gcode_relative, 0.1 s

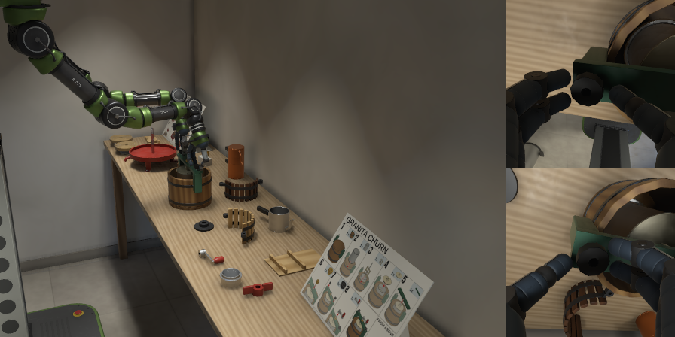R 671 -110 1014, -6 14 -99, -34 93 15, 32, tips 0 -25 145, 12 24 147, -12 25 146. L 669 105 1013, 0 15 -99, -2 -99 -15, 34, tips 0 26 145, 12 -26 146, -12 -25 146. Base. Camera 32 -2091 1753, 39 86 -34, 91 -41 2

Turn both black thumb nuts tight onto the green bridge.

T1 G91 G1 X0.0 Y1.3 Z-1.0 A0.3 B0.1 C12.9 S27.2
T1 M100 (thumb) 0.0 -1.4 1.7
T1 M100 (middle) 0.0 1.3 0.7
T2 G91 G1 X0.8 Y0.7 Z-0.4 A0.0 B0.0 C13.0 S28.3
T2 M100 (thumb) 0.0 -5.1 -1.3
T2 M100 (index) 0.0 4.4 -1.1
T2 M100 (middle) 0.0 4.4 -1.1
